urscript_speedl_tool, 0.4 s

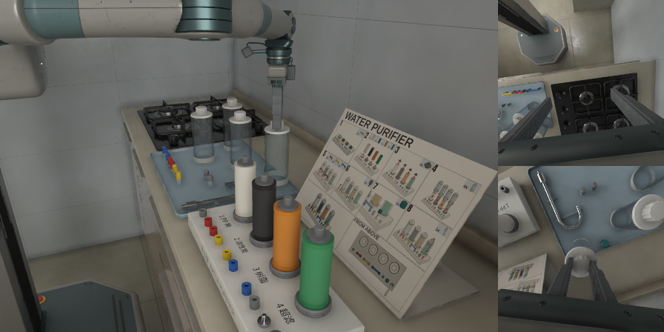R 76 332 1048, 0 100 -1, 14 0 99, 35. L -472 81 1530, 0 100 0, -38 0 93, 128. Base. Camera 532, 0 40 91, 100 1 0

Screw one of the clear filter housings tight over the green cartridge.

speedl(in_tool([-0.023, -0.115, -0.185, 0.00, 0.00, 0.08]), a=5) # right
rq_move(205) # right
speedl(in_tool([0.000, 0.001, 0.000, 0.00, 0.00, 0.00]), a=5) # left
rq_move(0) # left
set_base([0.000, 0.000, 0.000])
